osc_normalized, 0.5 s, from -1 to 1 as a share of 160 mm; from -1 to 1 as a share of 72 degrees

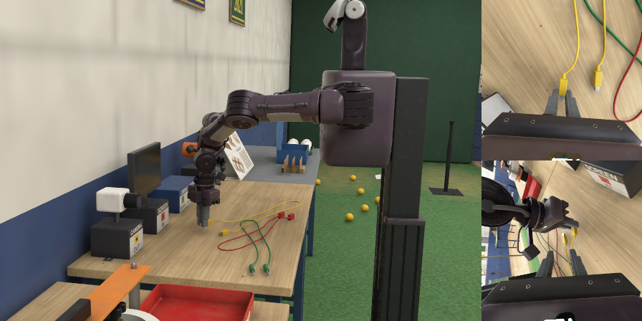R 486 -195 139, -19 76 -62, 56 -44 -71, 31. L 512 -88 35, 3 -2 -100, -78 63 -4, 13. Base. Camera 253 1592 558, 8 -98 -18, -100 -8 2

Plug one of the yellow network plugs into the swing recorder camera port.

[0.051, 0.318, -0.056, 0.000, 0.000, 0.000, 0.44, 0.011, 0.038, 0.236, -0.232, -0.288, 0.000, 1.00, 0.000, 0.000, 0.000]
